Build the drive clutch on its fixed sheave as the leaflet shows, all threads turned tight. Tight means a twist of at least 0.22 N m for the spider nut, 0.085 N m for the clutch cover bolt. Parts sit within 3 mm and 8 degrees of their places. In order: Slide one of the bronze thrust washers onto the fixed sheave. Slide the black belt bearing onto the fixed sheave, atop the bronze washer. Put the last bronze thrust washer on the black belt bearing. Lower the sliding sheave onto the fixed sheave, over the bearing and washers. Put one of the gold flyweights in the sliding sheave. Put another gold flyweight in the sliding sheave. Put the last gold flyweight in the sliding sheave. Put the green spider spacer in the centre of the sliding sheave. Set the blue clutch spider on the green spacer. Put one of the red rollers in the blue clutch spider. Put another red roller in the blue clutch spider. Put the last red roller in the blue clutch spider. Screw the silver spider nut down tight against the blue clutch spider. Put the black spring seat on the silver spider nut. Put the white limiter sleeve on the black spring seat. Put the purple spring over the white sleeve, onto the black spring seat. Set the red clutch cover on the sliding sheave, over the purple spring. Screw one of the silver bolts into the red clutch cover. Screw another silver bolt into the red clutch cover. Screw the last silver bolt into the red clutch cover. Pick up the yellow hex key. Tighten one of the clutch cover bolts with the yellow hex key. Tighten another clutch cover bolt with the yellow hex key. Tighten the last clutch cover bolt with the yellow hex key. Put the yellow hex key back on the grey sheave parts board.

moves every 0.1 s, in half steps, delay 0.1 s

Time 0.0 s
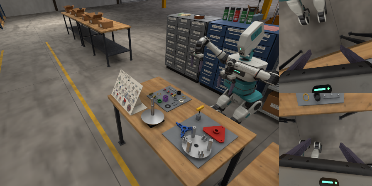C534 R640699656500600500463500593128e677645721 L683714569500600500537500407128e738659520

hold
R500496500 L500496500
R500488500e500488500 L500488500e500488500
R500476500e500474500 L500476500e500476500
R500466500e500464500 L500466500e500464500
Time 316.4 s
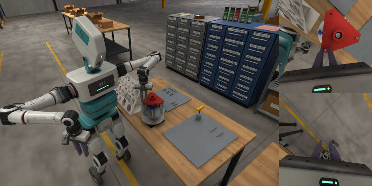C534 R415693392500600500404500526030e340625400 L500694508499600500598501481018e527631578

L500462502500498500500e494480503
L509438511500486500500
L519426526500472500500
L534446546500450500500
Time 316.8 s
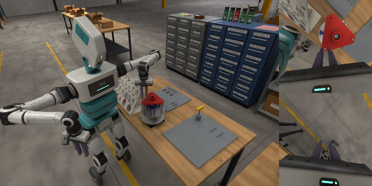C534 R415693392500600500404500526030e340625400 L501684510500600500599500488018e526628580

L548476563500430500500
L553504570502422500500
L553520570502422500500
L553528570502422500500
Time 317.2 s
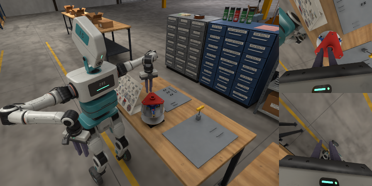C534 R415693392500600500403500526030e340625400 L511680524499600499592501539018e521633593

L553532570502422500500
L555532570502422500500
L555532570502422500500
L553532570502422498500e454542540
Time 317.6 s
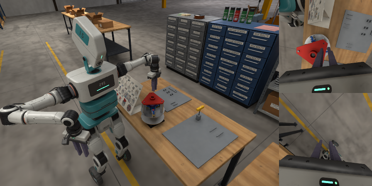C534 R415693392500600500404500526030e340625400 L523687539499600499554501584018e511644607

L553530570502422498500
L552530568500422498500
L553532570502422500500e459502531
L553532570502424500500e461484529
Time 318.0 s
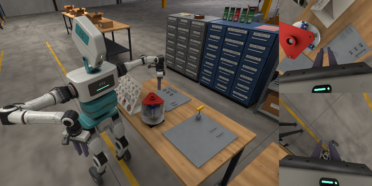C534 R415693392500600500404500526030e340625400 L534694555499600499496501600018e501653616

L553530570502424498500
L554530568502422498500
L554532568500422498500
L552532568500424498500
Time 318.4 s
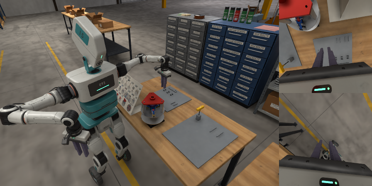C534 R415693392500600500404500526030e340625400 L546701570499600500440500580018e494651621

L552530568502424498500e494504503
L553530570502422500500e498508500
L555530570500422500500
L554532568502422498500
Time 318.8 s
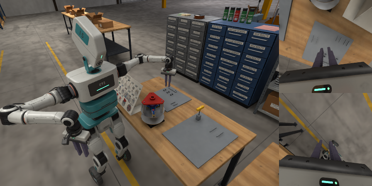C534 R415693392500600500404500526030e340625400 L558708586499600499405499532018e492651622

L552532568502422498500
L552530568502424498500e517498490
L554530568502424498503e528502483
L554534568502422500500
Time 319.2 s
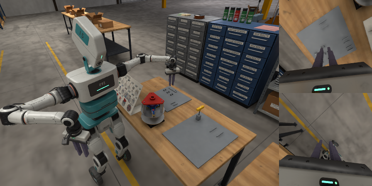C534 R415693392500600500404500526030e340625400 L569715602499600500404499473018e496650620

L554536566500422498500
L552546564502426498500
L549556559502432500500
L539562544502450498500
